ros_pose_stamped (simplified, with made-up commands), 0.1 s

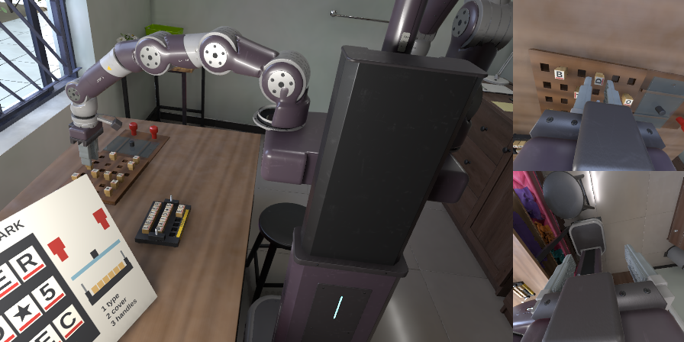R 306 -167 279, 0 0 -100, 0 -100 0, 94. L 155 747 52, 2 7 -100, 100 -9 1, 26. Base. Camera -739 223 661, 84 1 -54, 8 -99 10
right_pose: {position: {x: 0.3064, y: -0.1671, z: 0.2791}, orientation: {x: 1.000, y: 0.000, z: 0.000, w: 0.000}}
right_gripper: {position: 0.0940}
left_pose: {position: {x: 0.1553, y: 0.7474, z: 0.0525}, orientation: {x: -0.736, y: -0.676, z: -0.029, w: 0.019}}
left_gripper: {position: 0.0263}
base: {forward: 0.0000, left: 0.0000, turn_left: 0.000}

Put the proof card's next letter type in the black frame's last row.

right_pose: {position: {x: 0.3064, y: -0.1669, z: 0.2791}, orientation: {x: 1.000, y: 0.000, z: 0.000, w: 0.001}}
left_pose: {position: {x: 0.1560, y: 0.7472, z: 0.0418}, orientation: {x: -0.737, y: -0.675, z: -0.029, w: 0.020}}
base: {forward: 0.0000, left: 0.0002, turn_left: 0.000}
